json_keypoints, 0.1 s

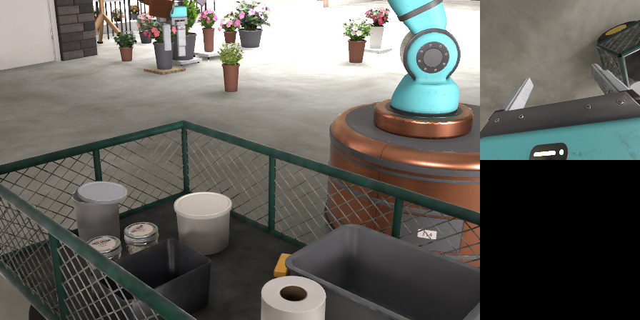R 627 -418 365, 0 0 -100, 0 100 0, 110. Camera 1147 1094 603, -41 -85 -34, -90 44 -1
{"arm": {"points": [627.3, -418.2, 485.0, 627.3, -483.2, 365.0, 627.1, -353.2, 365.0]}}

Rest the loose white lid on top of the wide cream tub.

{"arm": {"points": [627.7, -417.4, 485.0, 627.7, -482.4, 365.0, 628.2, -352.4, 364.9]}}
